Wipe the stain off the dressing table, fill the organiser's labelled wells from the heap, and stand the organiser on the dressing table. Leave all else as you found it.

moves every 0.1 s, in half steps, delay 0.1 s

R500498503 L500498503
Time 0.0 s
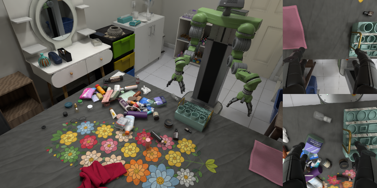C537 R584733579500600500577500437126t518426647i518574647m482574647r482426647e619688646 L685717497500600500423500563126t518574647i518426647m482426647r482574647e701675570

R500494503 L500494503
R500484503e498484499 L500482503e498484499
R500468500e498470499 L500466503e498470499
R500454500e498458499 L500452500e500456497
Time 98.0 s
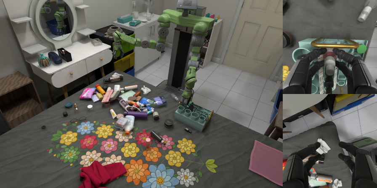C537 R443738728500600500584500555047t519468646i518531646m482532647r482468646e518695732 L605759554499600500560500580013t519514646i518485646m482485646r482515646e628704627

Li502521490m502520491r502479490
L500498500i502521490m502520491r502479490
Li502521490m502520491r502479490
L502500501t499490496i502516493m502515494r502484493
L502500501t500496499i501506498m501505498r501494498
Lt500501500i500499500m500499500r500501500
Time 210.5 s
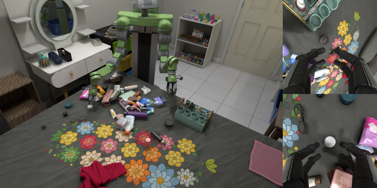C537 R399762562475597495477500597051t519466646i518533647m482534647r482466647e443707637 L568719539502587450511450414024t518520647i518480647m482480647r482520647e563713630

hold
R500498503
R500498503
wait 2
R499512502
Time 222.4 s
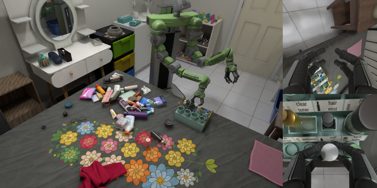C537 R637776571485597479419501559024t518480646i518519646m482519646r482480646e587714635 L710719589526587457551450430024t518520647i518480647m482480647r482520647e662713667

Rt499512495i502482493m502480492r502520492
Rt500505498i501492497m501491497r501509497
Rt500499500i500500501m500500501r500500501
Rt500499500i500501500m500501500r500499500
Rt500499500i500501500m500502500r500499500
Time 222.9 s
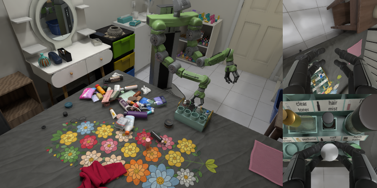C537 R637776571486597479419501559027t519478646i518521646m482520646r482478646e587714635 L710719589526587457551450430024t518520647i518480647m482480647r482520647e662713667

Rt500499500i500502499m500503500r500498499
R496506502t500497500i500503500m500505501r500497500
Rt499489500i500512500m500513501r500489500
Rt499487501m500516502r500488501
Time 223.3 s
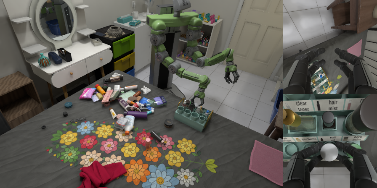C537 R637776571486597479420501559033t519475646i518523646m482521645r482476646e587714635 L710719589526587457551450430024t518520647i518480647m482480647r482520647e662713667

Rt500493501i500508501m500516502r500492501
Rt500499500i500503500m500507500r500497500
R499488502m500501500
R499476502m500498500r500501500
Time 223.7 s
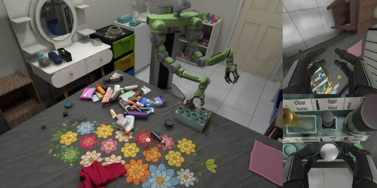C537 R637777571485597479420501559051t518466647i518533647m482536646r482466647e587714635 L710719589526587457551450430024t518520647i518480647m482480647r482520647e662713667

R500454503m500497500
R501434506
R502430504
R501444506
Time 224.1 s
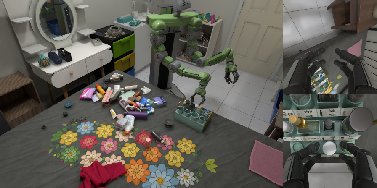C537 R637766572486597478420501559051t518467646i518533646m482534646r482467647e587712635 L710719589526587457551450430024t518520647i518480647m482480647r482520647e662713667

R499466504
hold
hold
hold
hold
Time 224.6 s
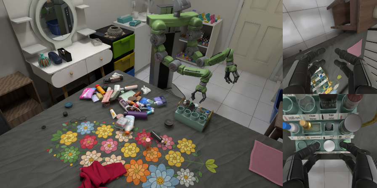C537 R637761572485597479420501559051t518467646i518533646m482534646r482467647e588709635 L710719589526587457551450430024t518520647i518480647m482480647r482520647e662713667

R490484494r500499500 L511494515496494505500
R477468486 L527490533491488514500
R462446476497498500500 L548484555485478521500
R450432469 L563482571481472526500
